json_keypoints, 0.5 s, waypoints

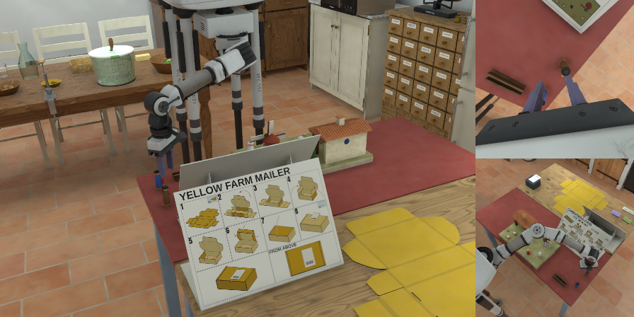R 710 -422 125, 0 0 -100, 73 -69 -1, 42. Base. Camera 2067 -667 847, -84 30 -46, 37 93 -5
{"arm": {"points": [710.5, -422.0, 244.8, 687.6, -400.4, 125.0, 732.4, -442.9, 124.7]}, "base": [0.0, 0.0, 0.000]}

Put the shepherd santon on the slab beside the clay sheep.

{"arm": {"points": [727.8, -440.4, 215.6, 700.4, -426.9, 95.6, 756.3, -453.2, 95.7]}, "base": [0.1, 0.1, 0.000]}
